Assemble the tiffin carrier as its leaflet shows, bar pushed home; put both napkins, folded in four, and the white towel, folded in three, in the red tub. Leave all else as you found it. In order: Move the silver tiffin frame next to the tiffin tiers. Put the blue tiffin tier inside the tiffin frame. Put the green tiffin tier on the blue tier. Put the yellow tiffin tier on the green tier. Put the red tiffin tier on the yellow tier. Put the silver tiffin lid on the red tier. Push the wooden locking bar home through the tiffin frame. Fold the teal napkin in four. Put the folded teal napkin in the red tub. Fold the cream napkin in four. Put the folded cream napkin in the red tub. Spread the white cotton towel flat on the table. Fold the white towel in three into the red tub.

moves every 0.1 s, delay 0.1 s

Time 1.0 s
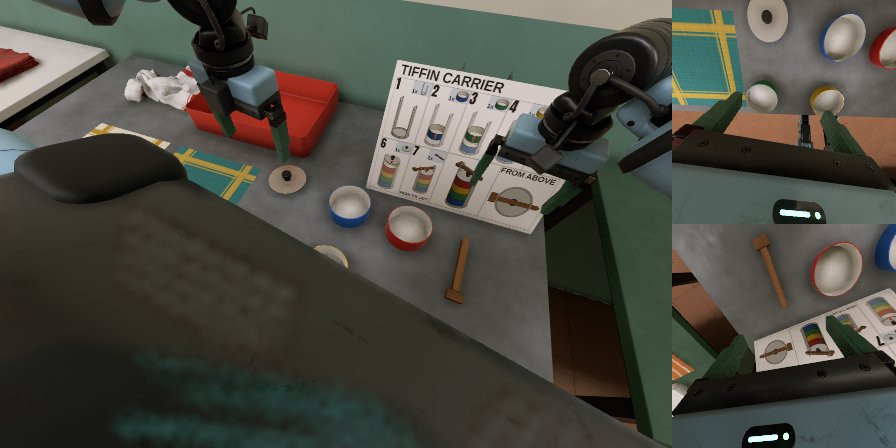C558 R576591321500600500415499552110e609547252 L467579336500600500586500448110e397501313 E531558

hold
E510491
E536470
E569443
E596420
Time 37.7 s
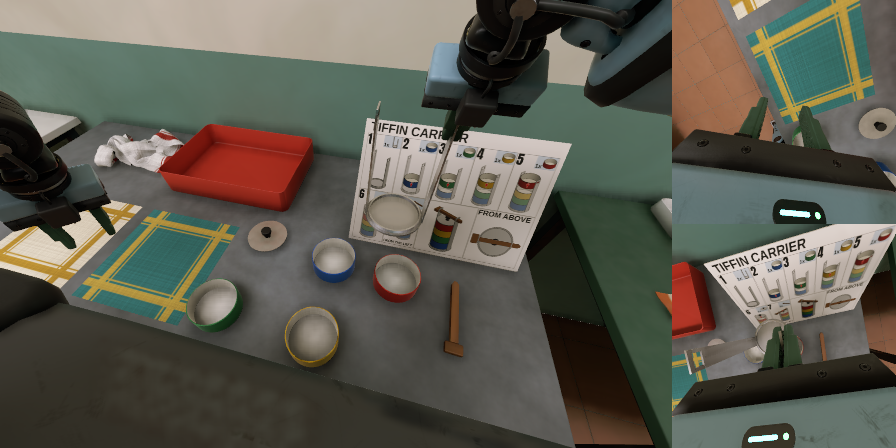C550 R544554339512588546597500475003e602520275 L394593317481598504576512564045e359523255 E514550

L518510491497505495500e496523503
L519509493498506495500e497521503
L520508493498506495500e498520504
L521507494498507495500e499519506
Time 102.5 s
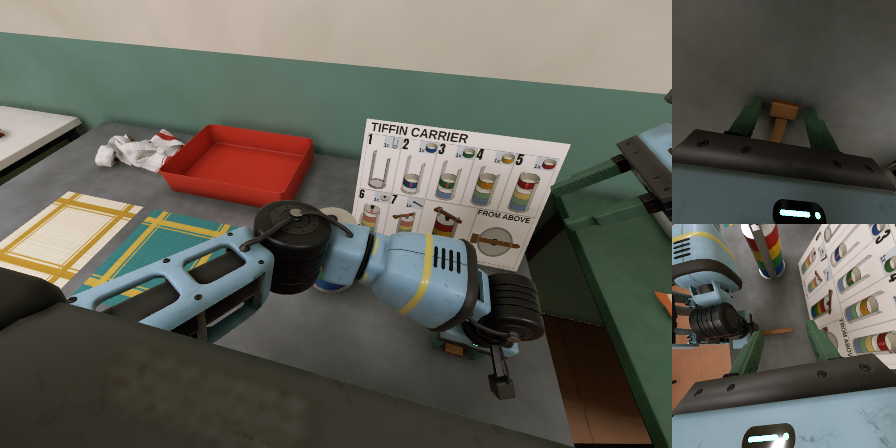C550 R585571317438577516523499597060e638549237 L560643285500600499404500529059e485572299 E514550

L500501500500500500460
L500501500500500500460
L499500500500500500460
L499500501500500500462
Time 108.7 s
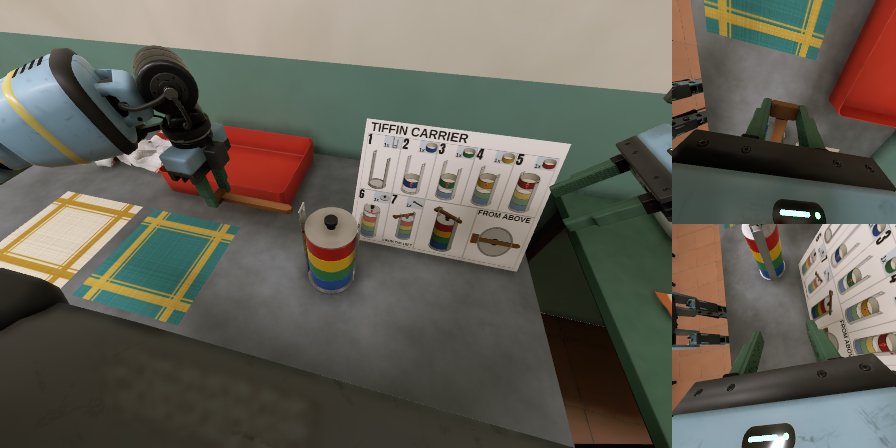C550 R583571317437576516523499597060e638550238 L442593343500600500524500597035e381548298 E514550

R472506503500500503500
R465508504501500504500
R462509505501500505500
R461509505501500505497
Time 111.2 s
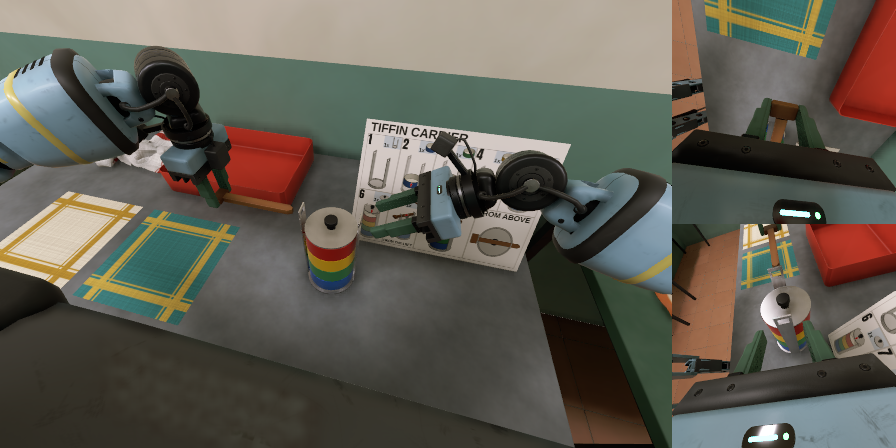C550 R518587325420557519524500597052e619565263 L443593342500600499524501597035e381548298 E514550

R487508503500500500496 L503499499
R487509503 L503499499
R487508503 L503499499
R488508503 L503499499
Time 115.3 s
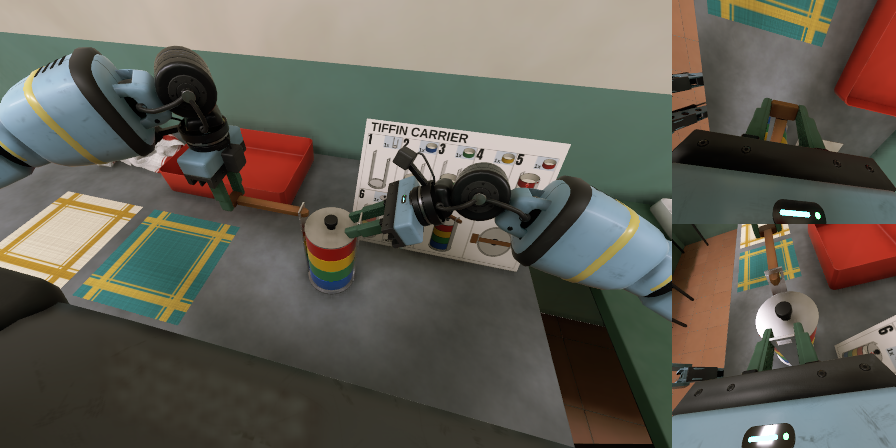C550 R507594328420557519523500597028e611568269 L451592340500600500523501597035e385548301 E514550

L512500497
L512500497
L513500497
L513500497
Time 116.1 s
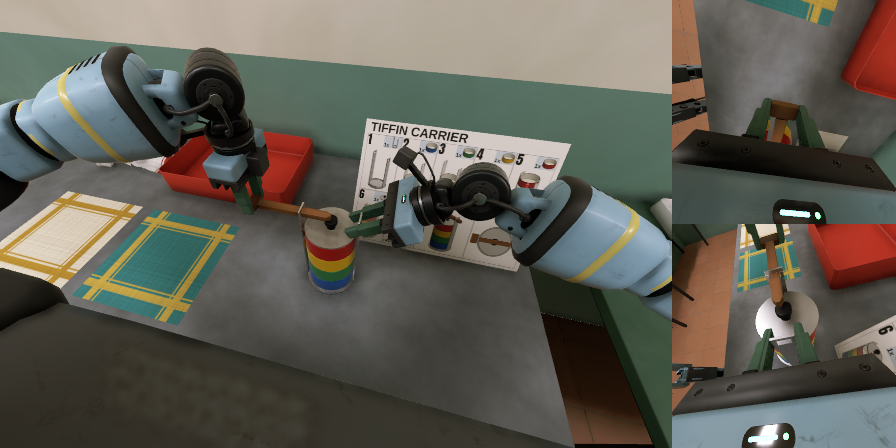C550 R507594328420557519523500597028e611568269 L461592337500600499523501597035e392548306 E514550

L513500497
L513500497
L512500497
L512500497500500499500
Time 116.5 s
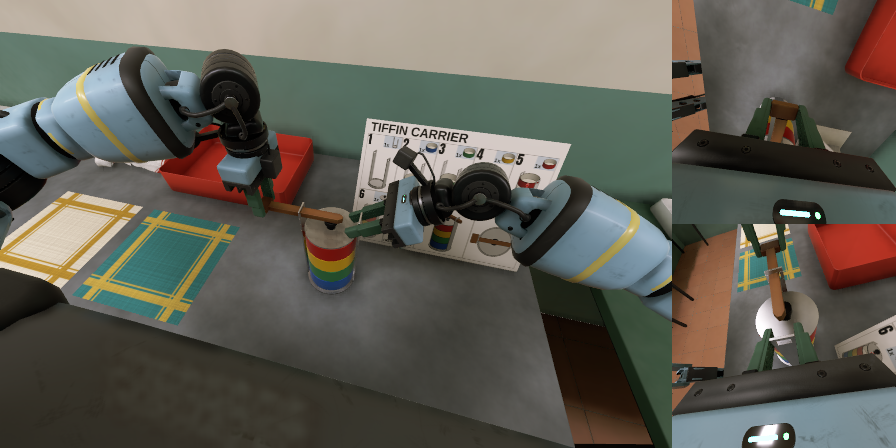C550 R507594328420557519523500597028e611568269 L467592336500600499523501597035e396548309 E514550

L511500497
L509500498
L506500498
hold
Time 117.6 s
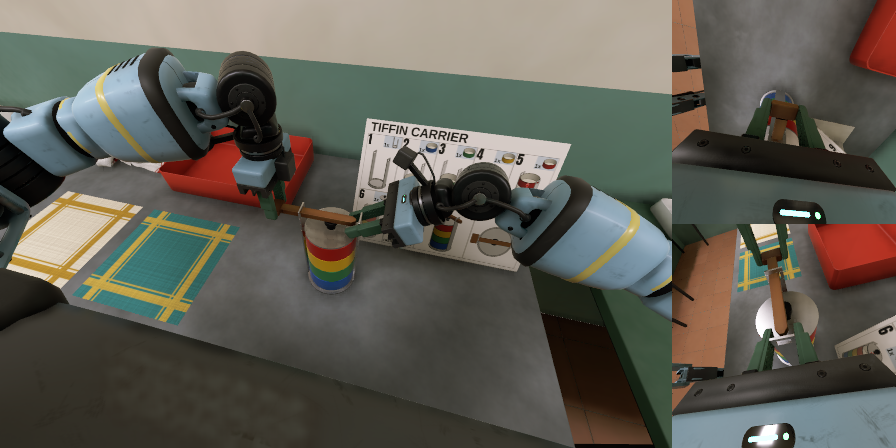C550 R507594328420557519523500597028e611568269 L472592334500600500523500597035e400548311 E514550

L506499498
L507499498
L507499498
L507499498
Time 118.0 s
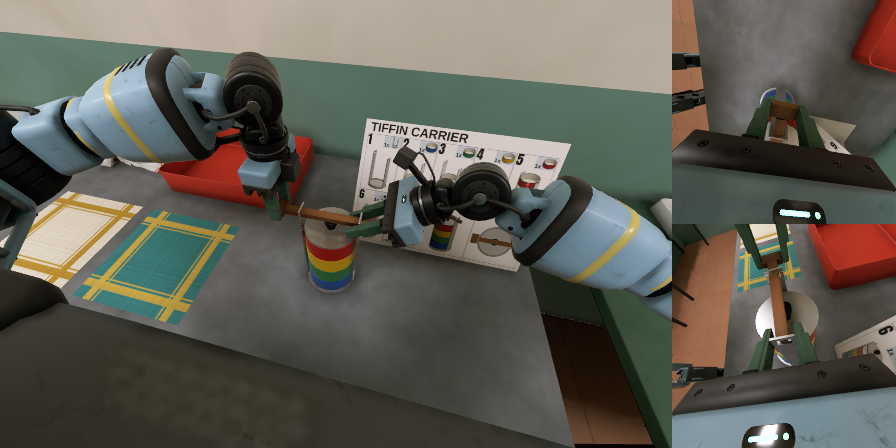C550 R507594328420557519523500597028e611568269 L475592334500600500523500597035e402548311 E514550

L507499498
L507499498
L507499498
L507499498
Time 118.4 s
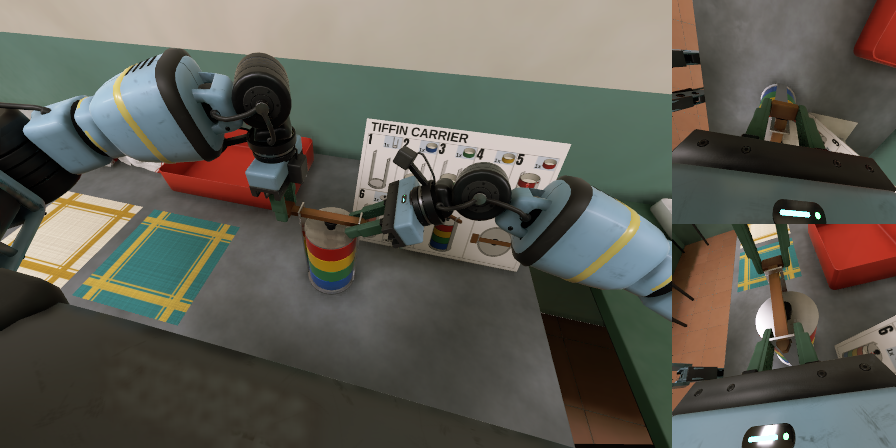C550 R507594328420557519523500597028e611568269 L478592333500600500523500597035e405548313 E514550

L507499498
L507499498
L506499498
L505499498
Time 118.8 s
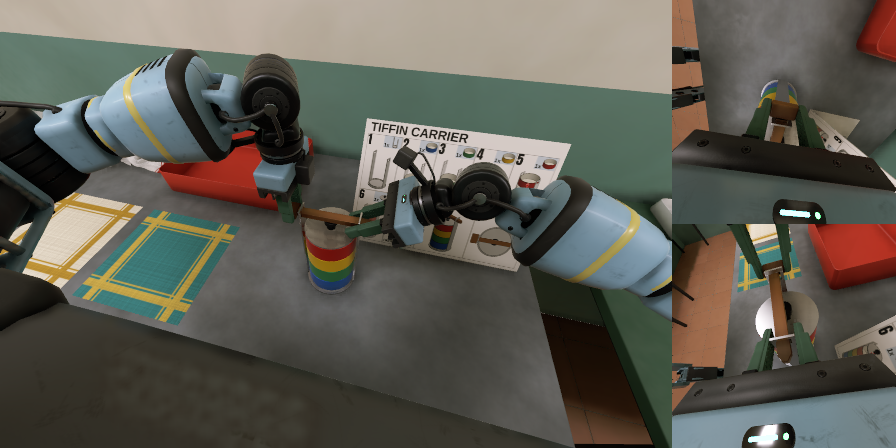C550 R507594328420557519523500597028e611568269 L481592332500600500523500597035e407548314 E514550

L503499499e502496501
hold
hold
hold
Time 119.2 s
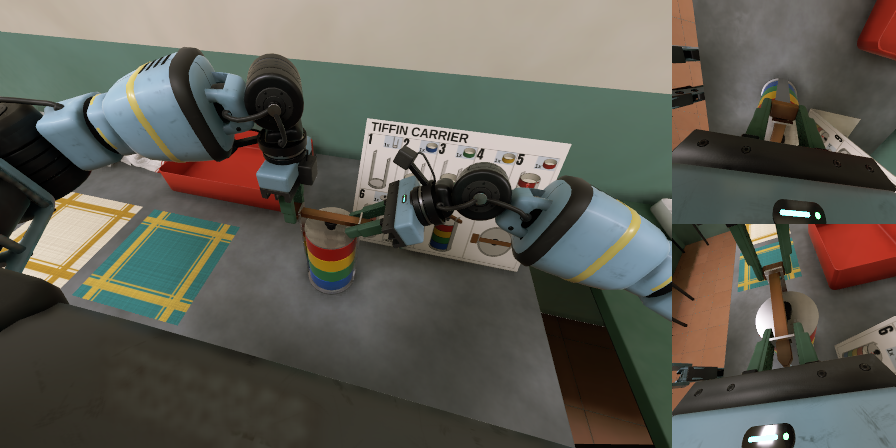C550 R508594328420557519523500597028e611568269 L481592332500600500523500597035e407547314 E514550

R499500500
L502499499
hold
R498500500 L503499499
hold
R497500501 L504499499
hold
R496500501 L505499498
hold
R495500501 L506499498
hold
hold
R494500501
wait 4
R495500501 L505499498
R496500501 L504499498
R496500500
R497500500 L503499499
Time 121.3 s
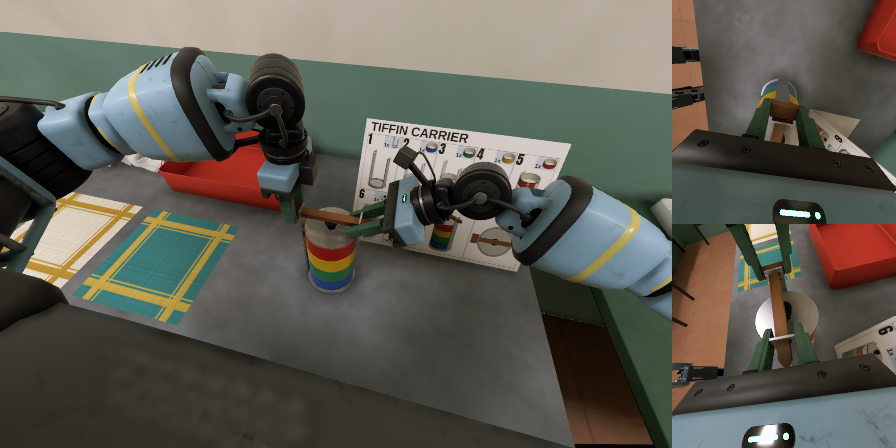C550 R508594328420557519523500597028e611568269 L481592332499600500523500597035e408547314 E514550

L502499499
R498500500
R499500500 L501499499
L500499500
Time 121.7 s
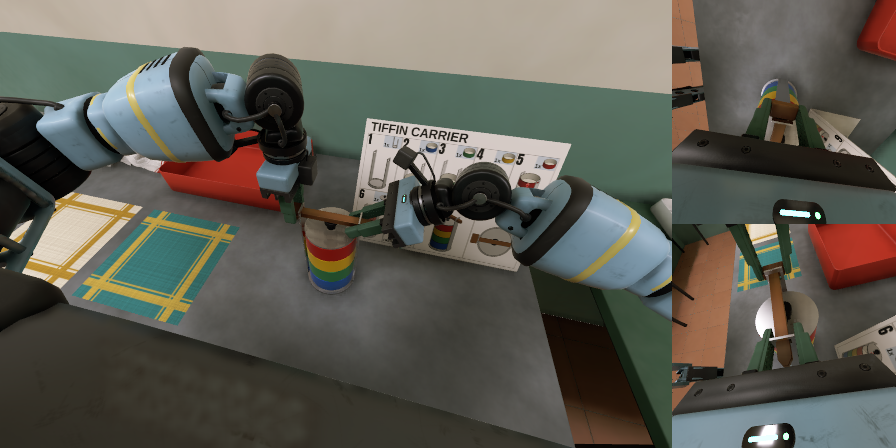C550 R507594328420558519523500597028e611568269 L481592332500600500523500597035e407547314 E514550

R500500500
L499499500
R501500500
hold
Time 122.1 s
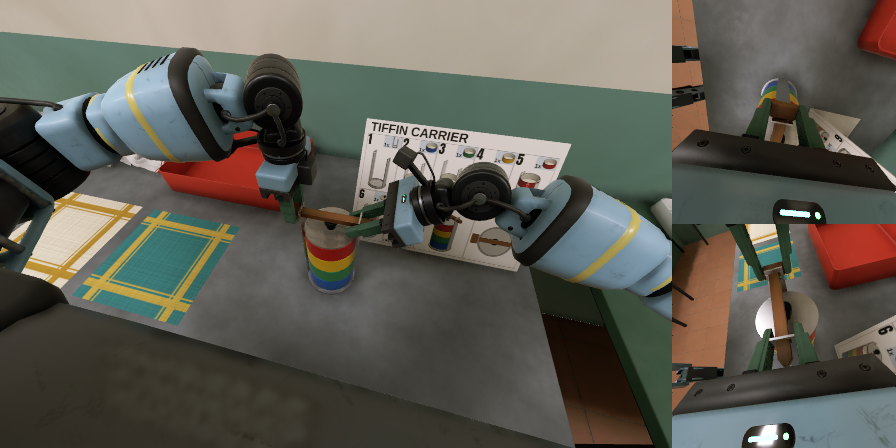C550 R507594328420558519523500597028e611568269 L481592332501600499523500597035e407547314 E514550

L499499500
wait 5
R500500500 L501499499
R499500500 L502499499
R498500500 L503499499
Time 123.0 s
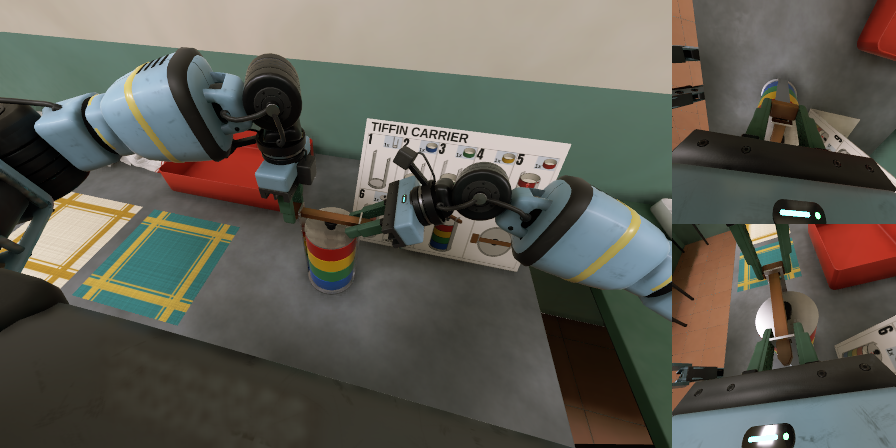C550 R507594328420558519523500597028e611568269 L481592332500600500523500597035e407547314 E514550

R497500501 L503499499
R496500501 L504499499
R495500501 L505499498
R494500501 L506499498
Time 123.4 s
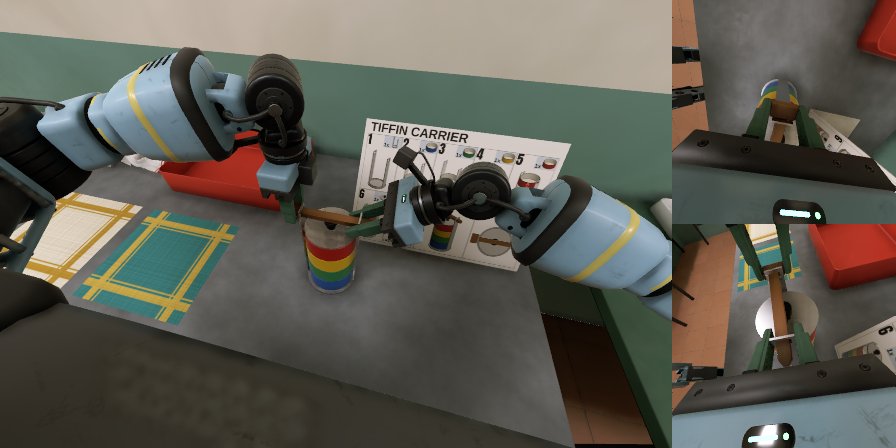C550 R507594328420558519523500597028e611569269 L481592332499600500523500597035e407547314 E514550

R493500501 L507499498
R492500502 L508499498
L509499497
R491500502
hold
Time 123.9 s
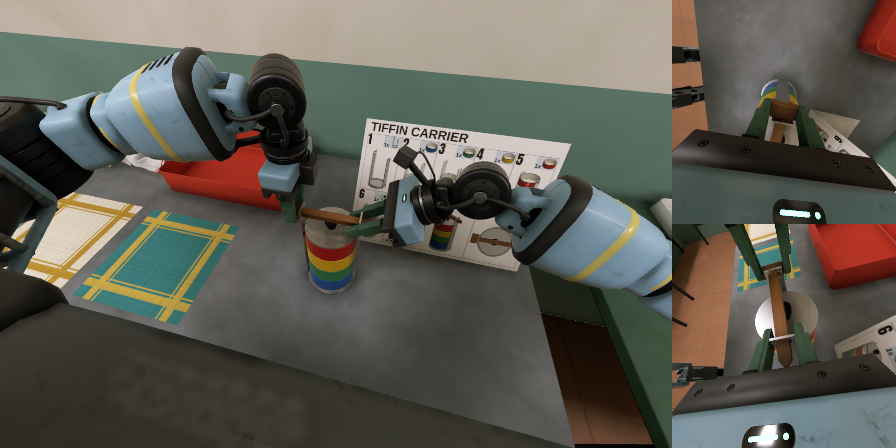C550 R508594328421558519523500597028e611569269 L481592332499600500522501598035e408547314 E514550

R490500501
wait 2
L510499497
hold
R489500501 L511499497
R488500502 L511500497
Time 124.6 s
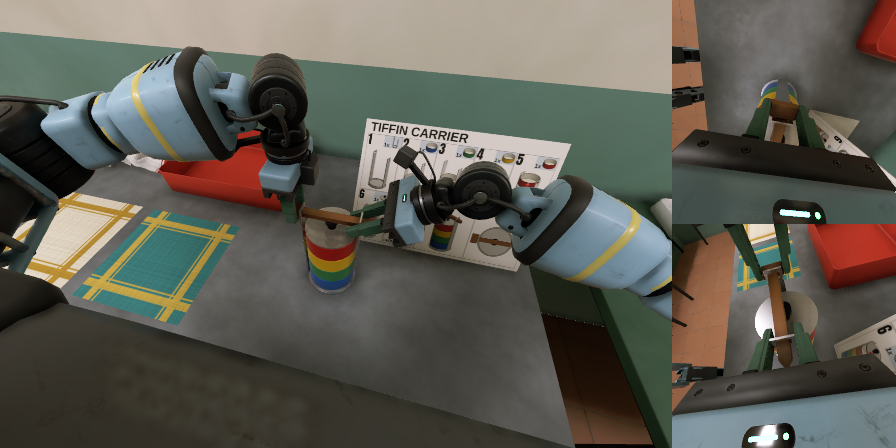C550 R508594328421558519524500597028e611568269 L481592332498600500522501598035e408547314 E514550

R487500502 L512500497
R486500502 L513500496
hold
L513499496
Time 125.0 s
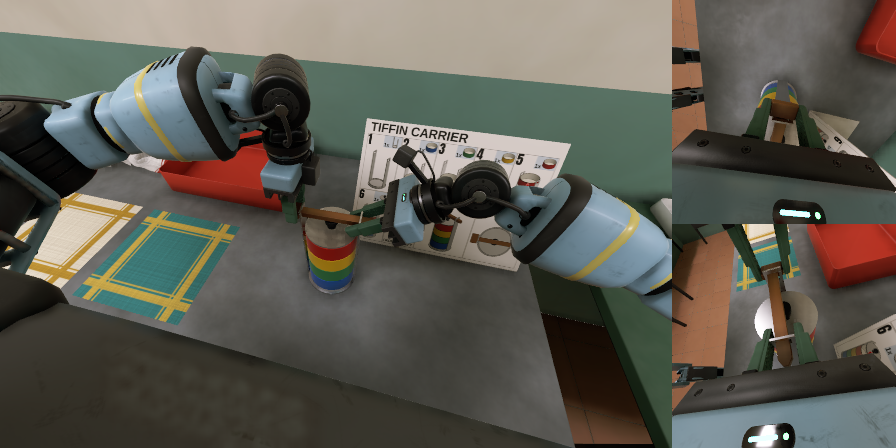C550 R508594328421558519524500597028e610568269 L482592332497600500522501598035e409547315 E514550

R485500501
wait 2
R486500501
L512499496
R487500501 L511499497
R488500501 L510499497
R489500500 L508499498
R490500500 L507499498
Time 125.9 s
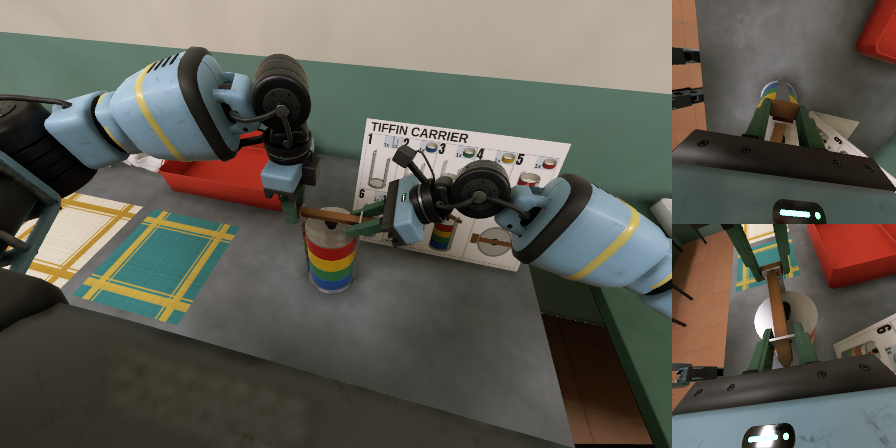C550 R508594328421559519524500597028e610568269 L482592332497600500522501598035e409547315 E514550

R492500500 L506499498
R493500500 L505499498
R494500500 L504499499
R495500499 L502499500
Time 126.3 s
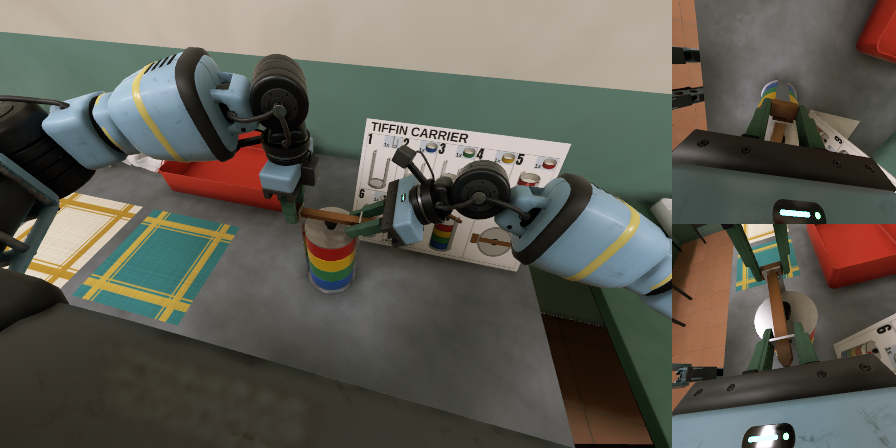C550 R507594328421559520524500597028e610568269 L481592332498600500522501598035e408547314 E514550

R496500499 L501499500
R498500499 L500499500
R499500499 L499499500
R500500499 L498499501
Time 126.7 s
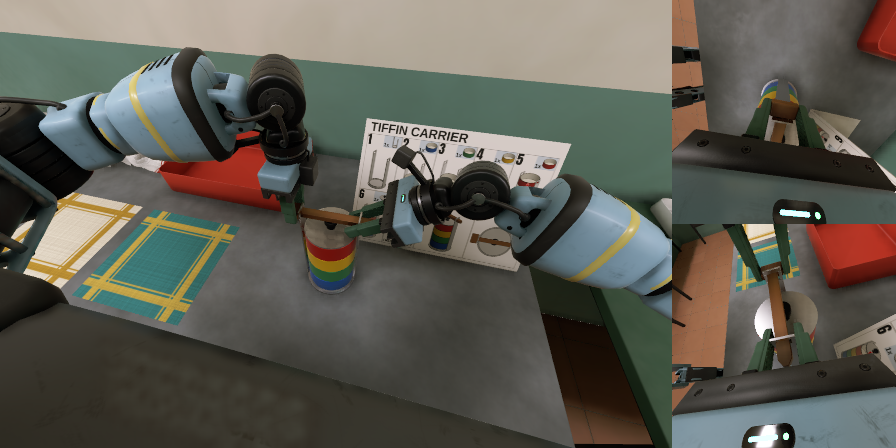C550 R507594328421558520524500597028e611568269 L481592332499600500523501597035e407548314 E514550

L497499500
L498499500
hold
hold
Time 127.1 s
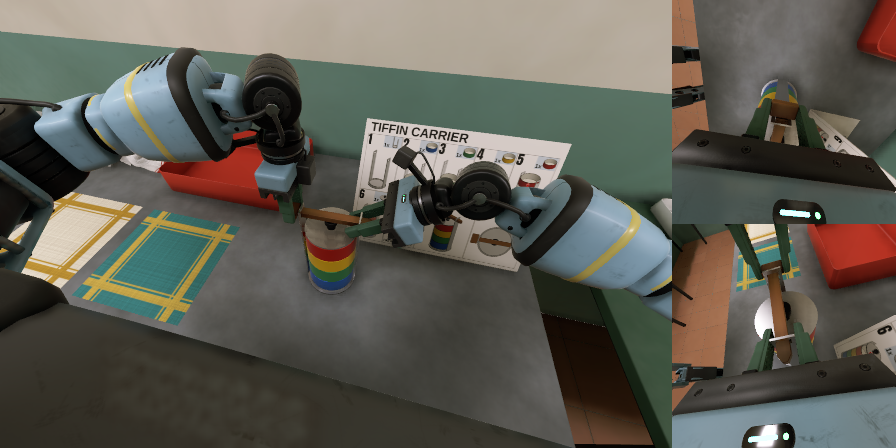C550 R507594328421558520524500597028e611568269 L481592332500600499523501597035e407548314 E514550

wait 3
L501499499
L502499499
R499500499
L502499499
L502499499
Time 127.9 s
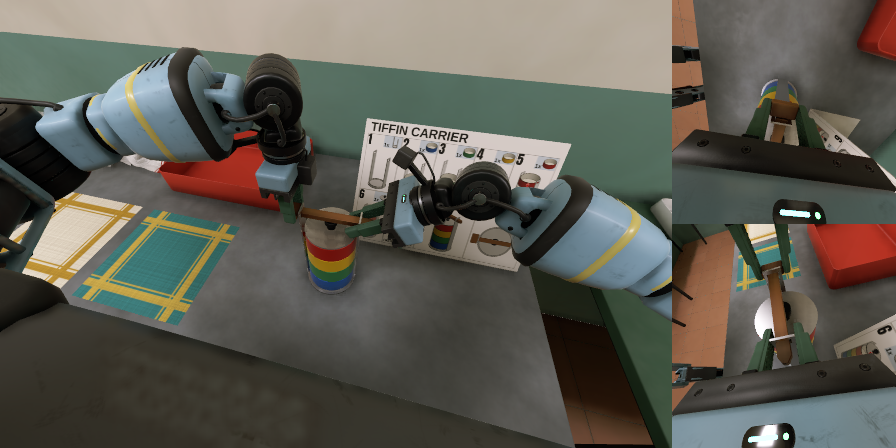C550 R507594328421558520524500597028e611568269 L481592332500600499523501597035e407548314 E514550

L502499499
R498500499 L502499499
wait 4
R499500499
R499500500 L500500500
hold
L500500499500500500520
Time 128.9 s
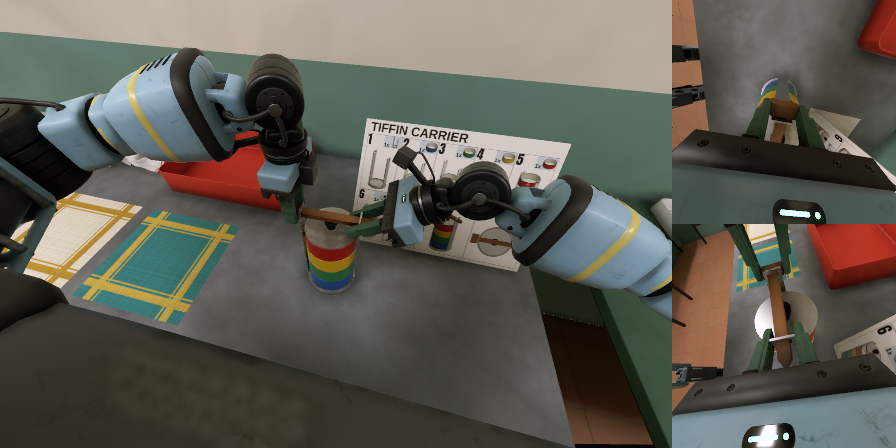C550 R507594328421558519524500597028e611568269 L481592332500600499523501597035e407548314 E514550

hold
hold
hold
hold
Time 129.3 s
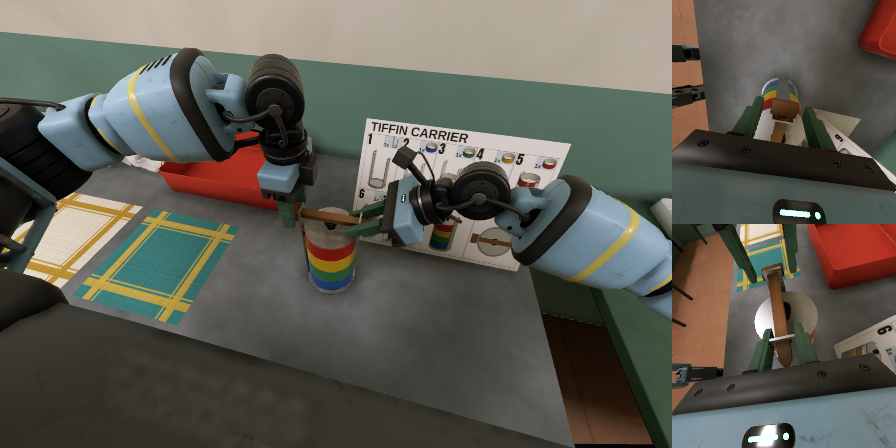C550 R507594328421558519524500597028e611568269 L481592332500600499523501597055e407548314 E514550

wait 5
R500500500500500501507
hold
R499500500500500501510
R499500500499500501503
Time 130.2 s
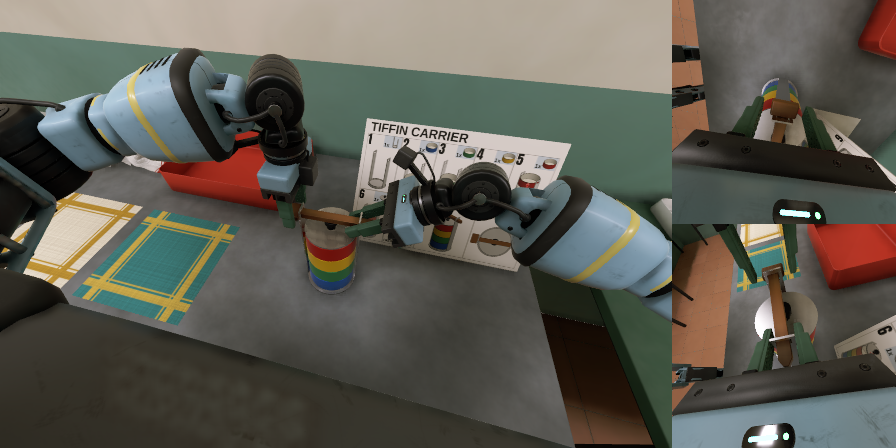C550 R507594328420557519524500597035e611569269 L482592332500600499523501597055e407548314 E514550

R500500500
R501500500500500500507
hold
hold
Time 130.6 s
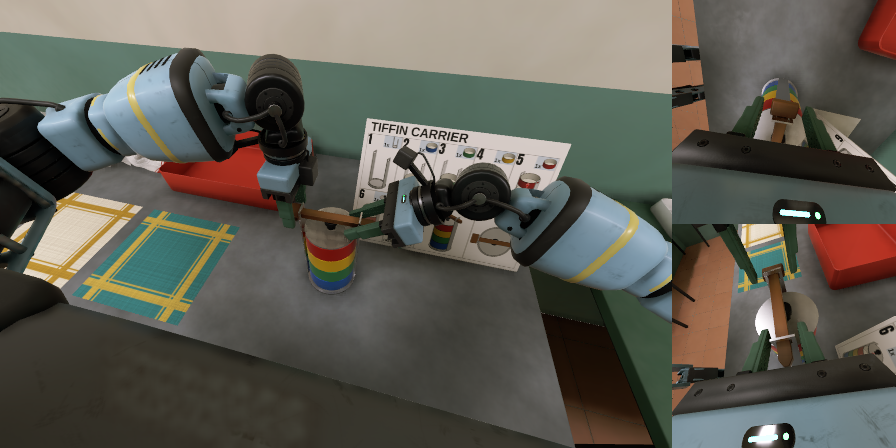C550 R507594328420557519524501597038e611569269 L481592332500600499523501597055e407548314 E514550

R500500500500500500510
hold
hold
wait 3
R502498500 L499499501
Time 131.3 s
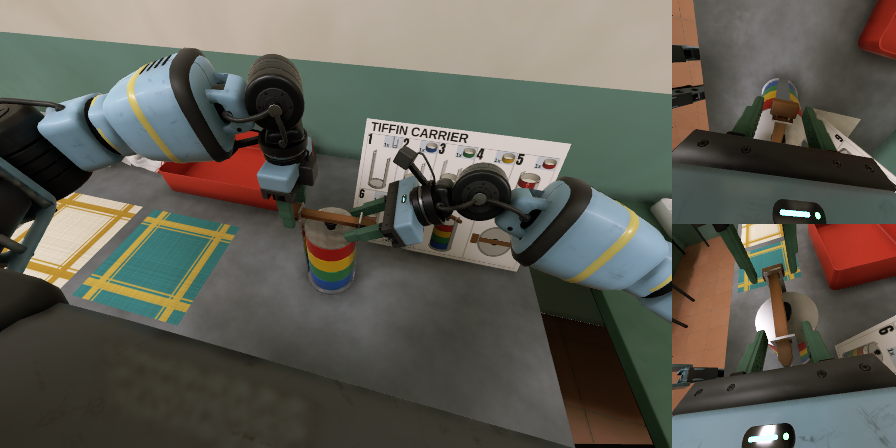C550 R507594328420557519524501597048e611569269 L481592332500600499523501597055e407548314 E514550

R505496499 L498497501
R510492498 L496495501
R514490496e511491493 L494494501
R516488496 L493494501
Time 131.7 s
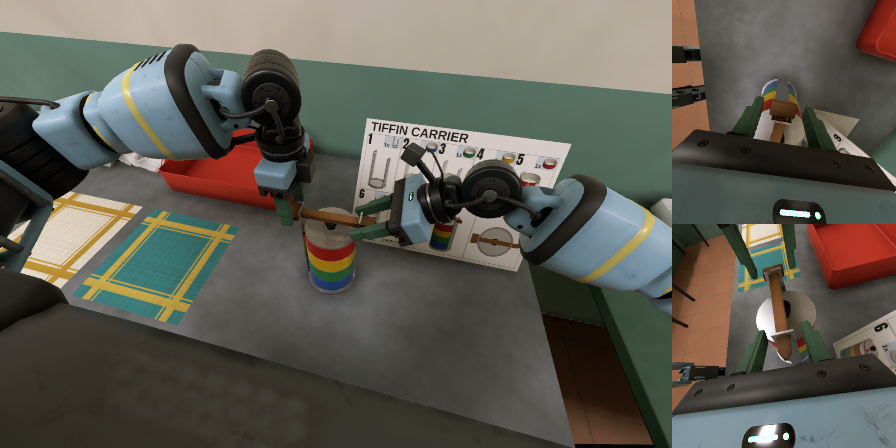C550 R510592327420557519524500597048e612568268 L480591332500600499523500597055e407547314 E514550

R517489496 L493493502
R517490495 L493494502
R520489495500500498500 L493493502
R528490494498500492500 L493493502
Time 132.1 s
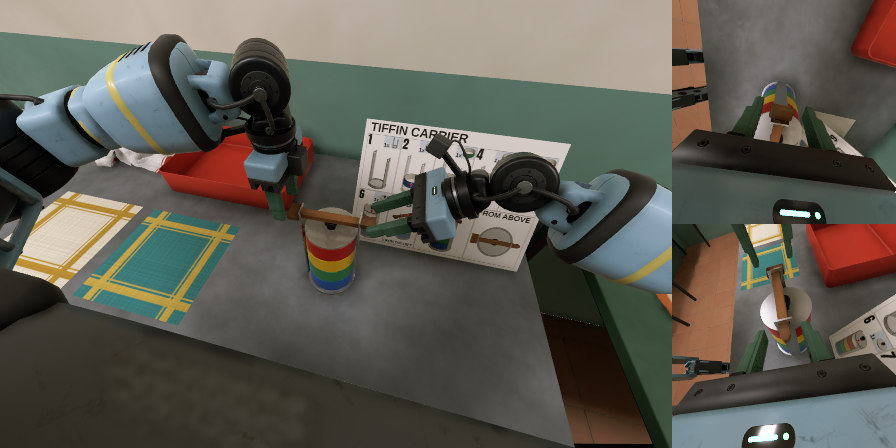C550 R518587325420557519524500597048e618565264 L477588333500600499523500597055e404546313 E514550

R536491491497500487497 L493493502
R541492490496500484500 L492492502
R543494490495500483500 L491492503500500500496
R543493490495500482500 L489491504
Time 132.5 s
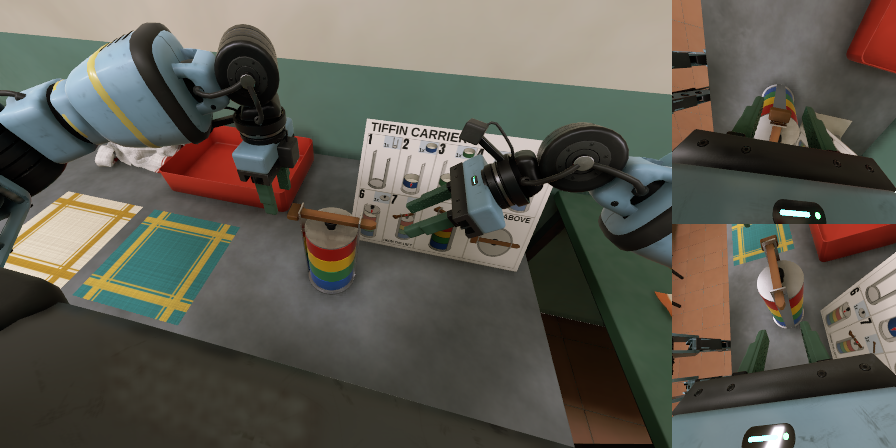C550 R536583321435575516524500597045e625554259 L473584334500600500523500597051e401544312 E514550

R543493490496500482500 L488491505
R543493489496500483500 L488490505
R543493489495500483497e507478491 L488490505500501500495
R543492490495499483500 L487490505
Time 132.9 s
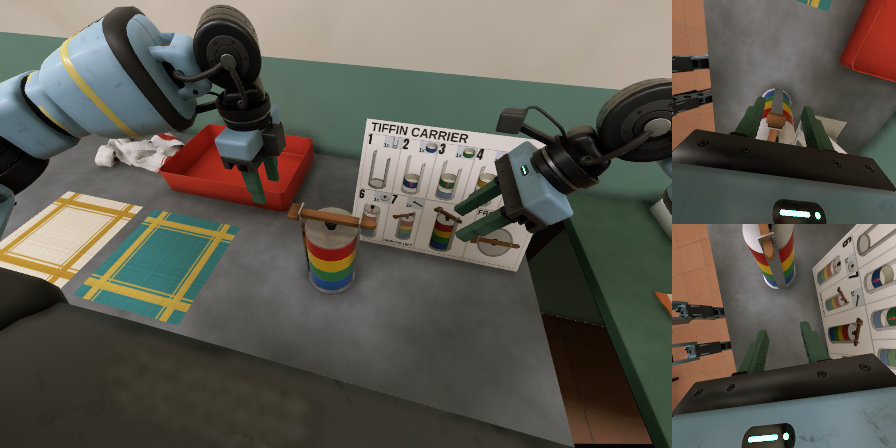C550 R553580317454588512524500597045e628548255 L469581336500600500523500597046e399543310 E514550

R543491490496499482500 L487490505
R543492490496500482500 L487491506
R544492490496500483500 L487490506500500500495
R543492490496500483500 L488491505
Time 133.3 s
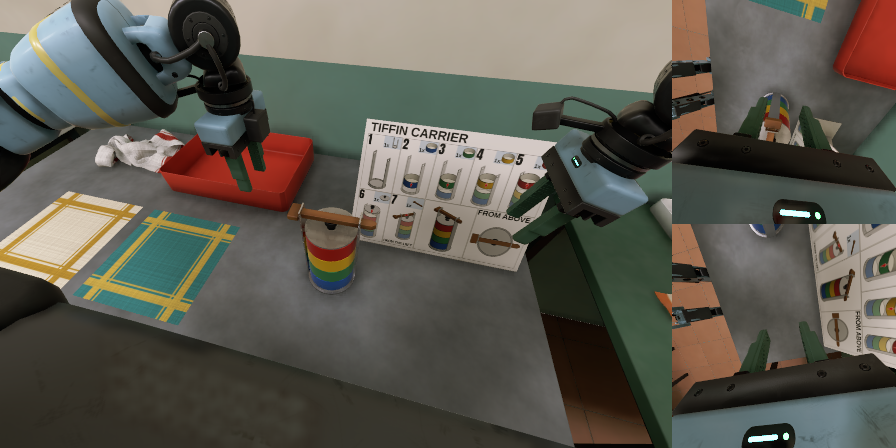C550 R574576312481598505524500597042e631539251 L463576339501600500524500597041e395541308 E514550

R539491490496500484500 L489491504e493489495
R529493493497500488500 L491493503
R518496496498500493500 L494496502
R509498498499500496500 L498499501
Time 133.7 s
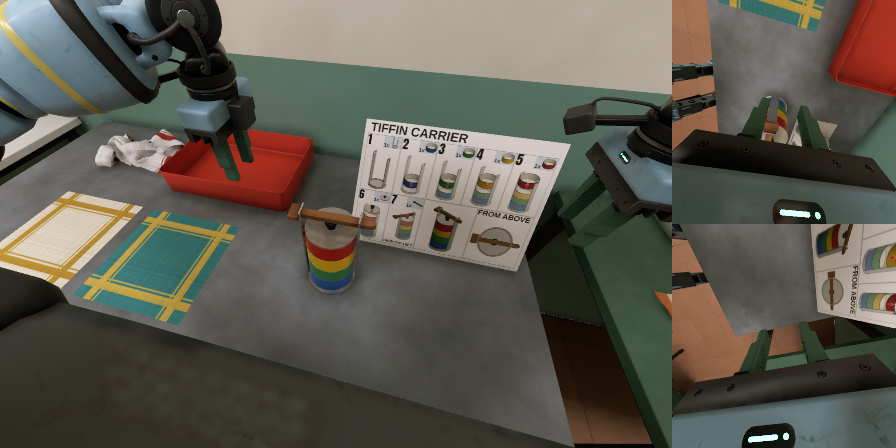C550 R587573309498600501524500597042e632536248 L459573340501600500524500597041e393538306 E514550

hold
hold
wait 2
B500502500
B499505500
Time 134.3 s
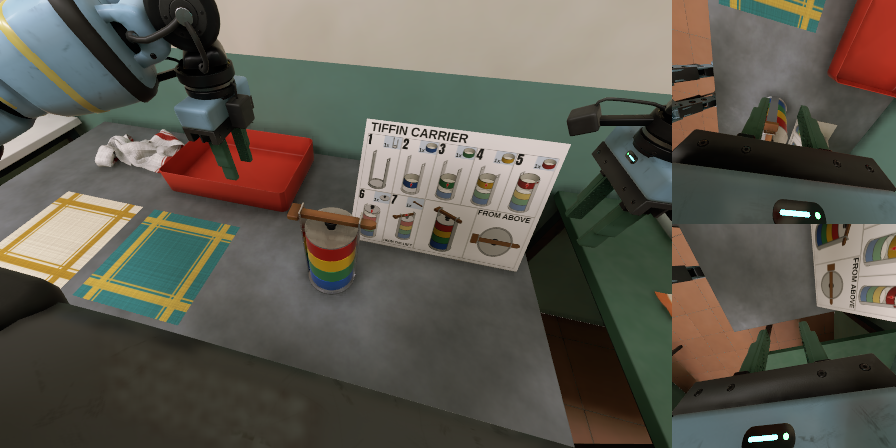C550 R587573309500600500524500597042e632536248 L459573340500600500524500597041e393538306 E514550

B499508500
L498500500 B498511500
B498513500
B498515500
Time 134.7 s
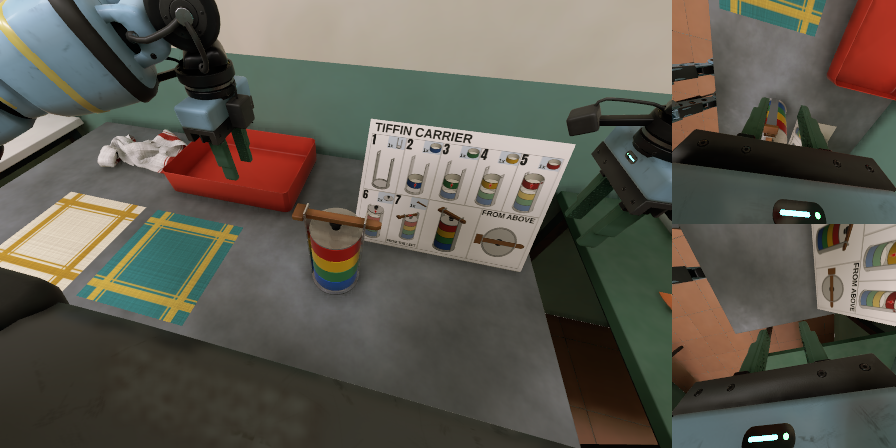C550 R587573309500600500524500597042e632536248 L459573340500600500524500597041e392538306 E514550

B497518500
B497520500
R499500500 B497523500
B496525500
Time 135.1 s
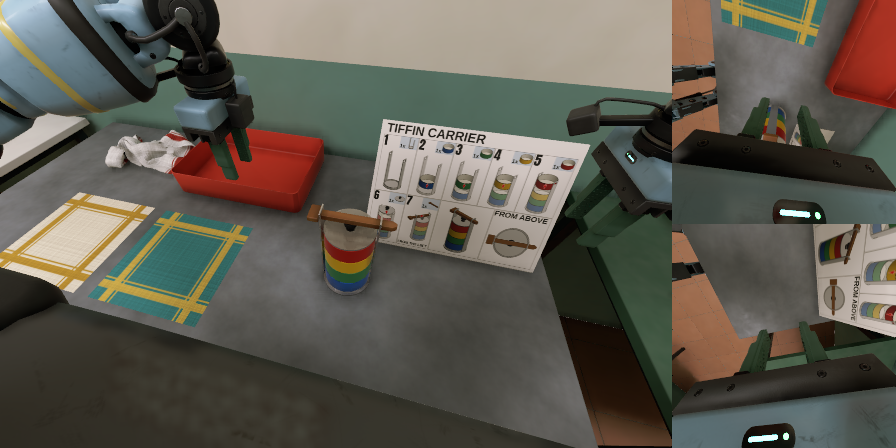C550 R587573309500600500524500597042e631536248 L459573340500600500524500597041e391538306 E514550

B496526500
B496528500
B495530500
B495532500
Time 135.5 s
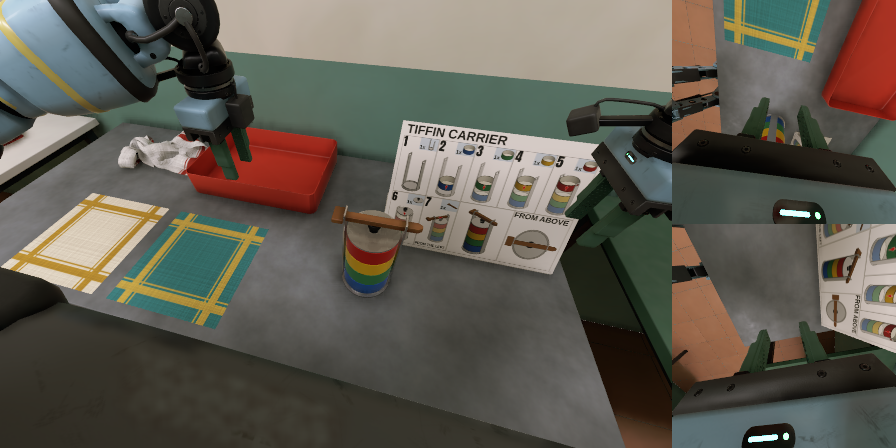C550 R587573309500600500524500597042e632536248 L459573340500600500524500597041e392538306 E514550

B495534500
B495535500
B494536501
B494537501
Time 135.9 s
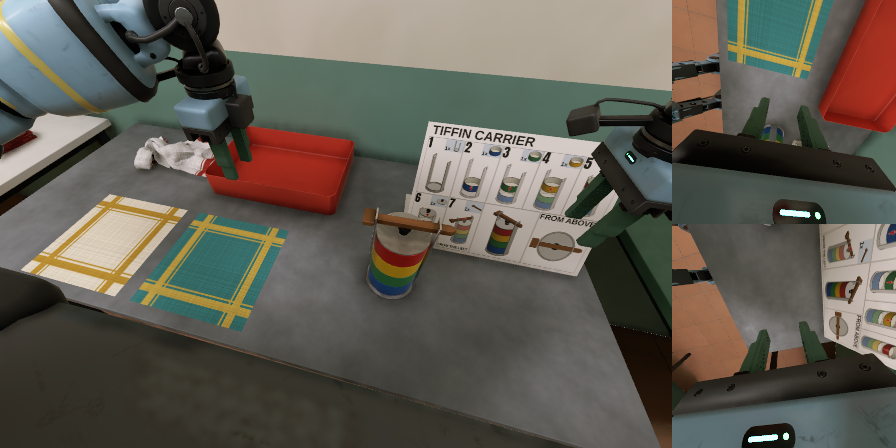C550 R587573309500600500524500597042e632536248 L459573340500600500524500597041e392538306 E514550

B494538500
B494539500
B494540500
B494540500
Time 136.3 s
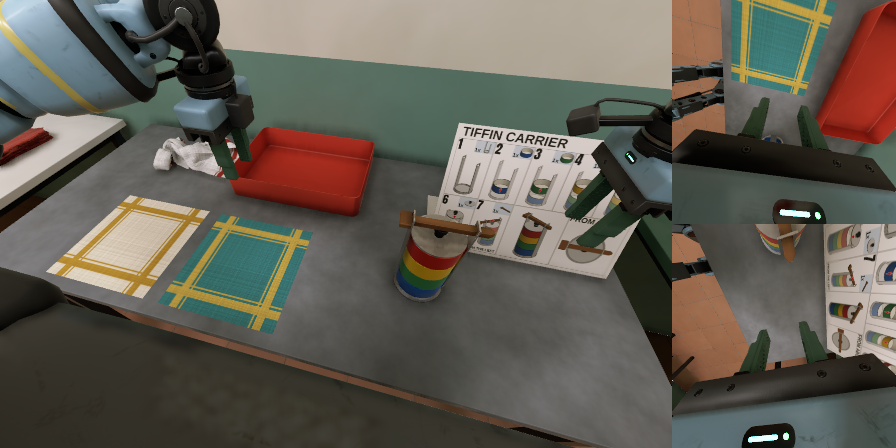C550 R587573309500600500524500597042e632536248 L459573340500600500524500597041e392538306 E514550

B494540500
B494540500
B494540500
B494540500
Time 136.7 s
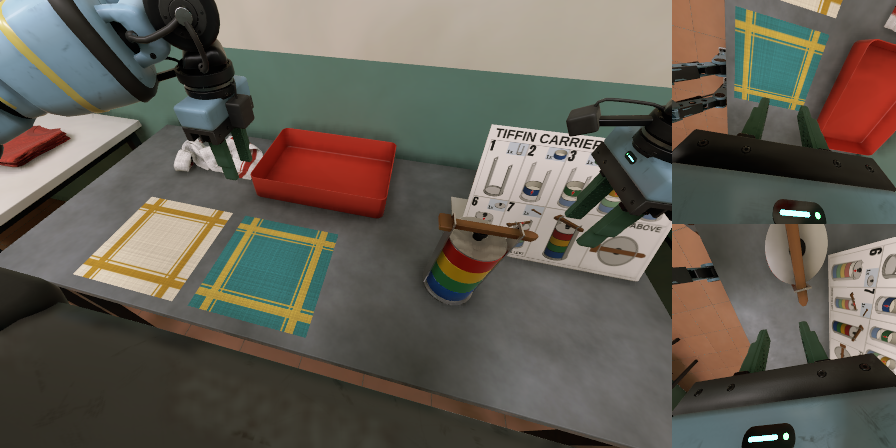C550 R587573309500600500524500597042e632536248 L459573340500600500524500597041e392538306 E514550

B494539500
B494539500
B494538500
B494537500
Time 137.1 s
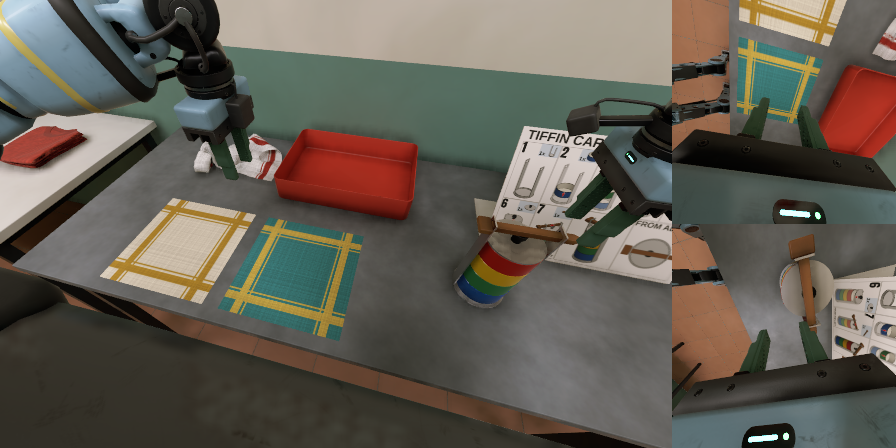C550 R587573309500600500524500597042e632536248 L459573340500600500524500597041e393538306 E514550

B495536500
B495534500
B495532500
B495531500
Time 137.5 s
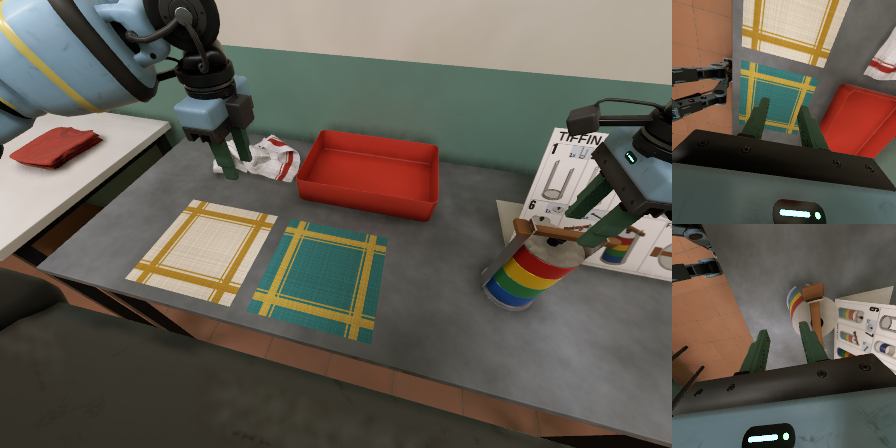C550 R587573309500600500524500597042e632536248 L459573340500600500524500597041e393538306 E514550

B496530500
B496528501
B496526501
B496523500
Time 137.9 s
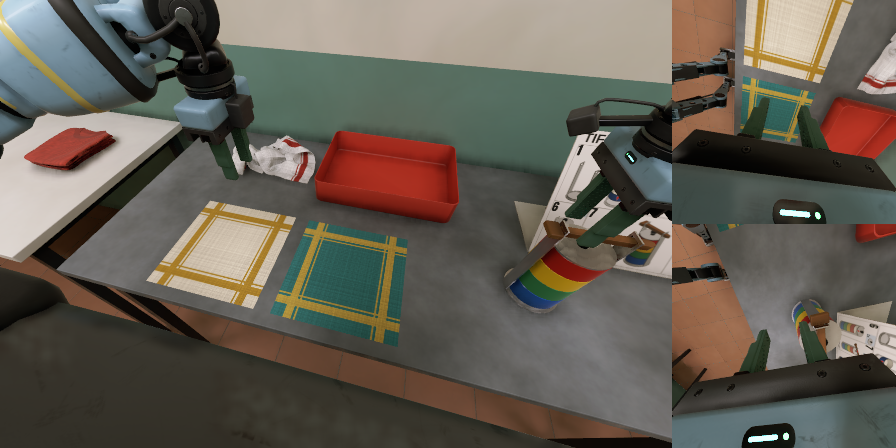C550 R587573309500600500524500597042e632536248 L459573340500600500524500597041e393538306 E514550

B497521500
B497519500
B497517500
B498515500
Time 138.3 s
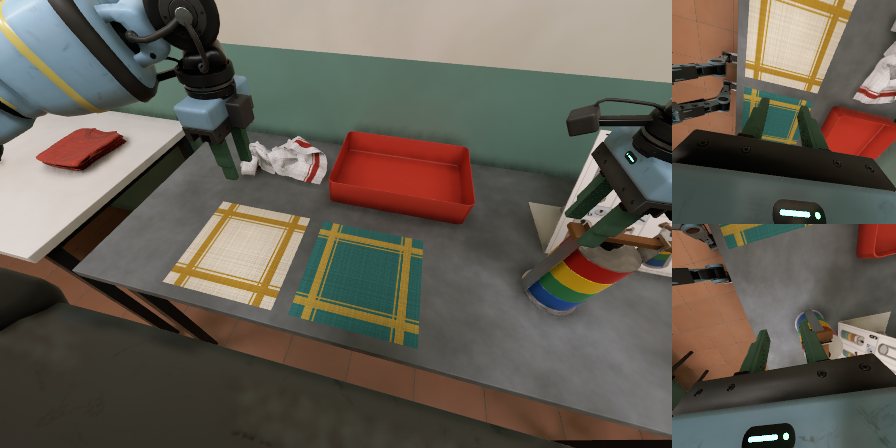C550 R587573309500600500524500597042e632536248 L459573340500600500524500597041e393538306 E514550

B498512500
B499509500
B499506500
B499504500
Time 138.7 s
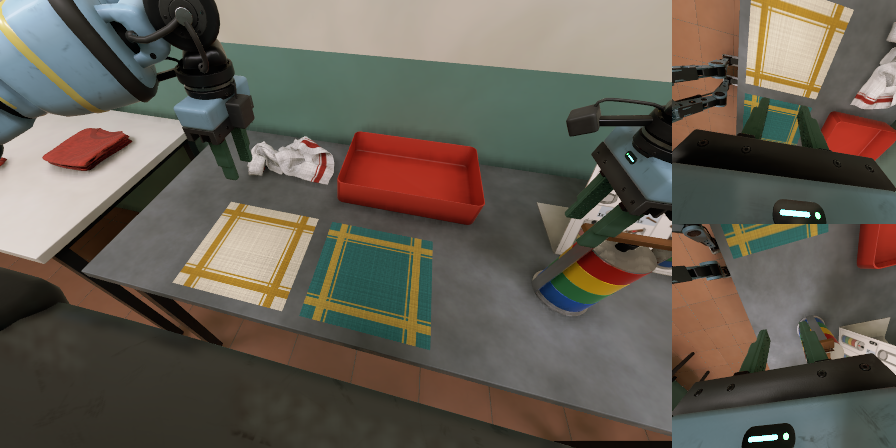C550 R587573309500600500524500597042e632536248 L459573340501600500524500597041e393538306 E514550

hold
hold
hold
hold
